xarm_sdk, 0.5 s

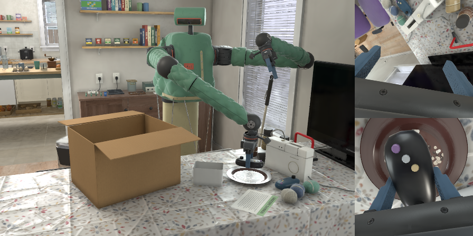R 897 13 77, 0 0 -100, 77 -64 0, 62. L 701 245 492, 57 -1 -82, -59 69 -42, 110. Camera 2283 -823 709, -92 30 -25, 31 95 0
right.set_servo_cartesian([897.0, 13.2, 77.3, 179.9, 0.2, 50.1])
right.set_gripper_position(478)
left.set_servo_cartesian([701.5, 245.2, 492.5, -153.1, 23.1, -128.3])
left.set_gripper_position(850)

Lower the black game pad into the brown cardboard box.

right.set_servo_cartesian([896.8, -45.8, 175.5, 173.2, -3.3, 57.7])
right.set_gripper_position(431)
left.set_servo_cartesian([701.6, 245.1, 492.4, -153.1, 23.1, -128.3])
